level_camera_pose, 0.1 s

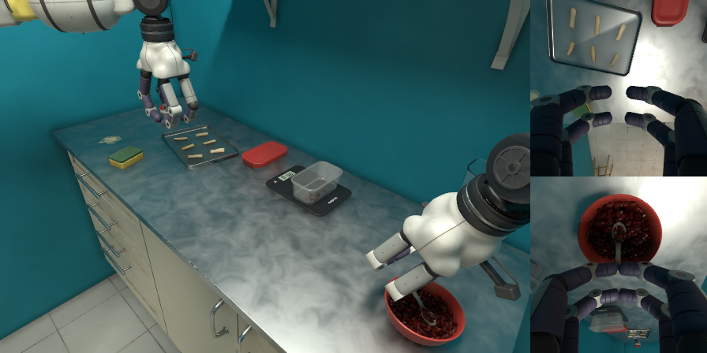R 282 507 427, -16 93 31, -88 1 -48, 0, tips 29 -14 210, 29 12 210, -29 11 210, -29 -11 210. L -274 408 898, 1 100 0, 70 0 -71, 25, tips 29 26 211, 29 -25 210, -29 -25 210, -29 25 210. Camera 577, 2 55 83, 100 -3 0
R571627357484593531412501452000t500500500i500500500m500500500r500500500 L432602475501600500570500429025t500500500i500500500m500500500r500500500

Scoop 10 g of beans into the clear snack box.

R572629354482593533412501452000t500502499i500497498m500496499r500504498 L432602475500600500570500429025m500499500r500501500
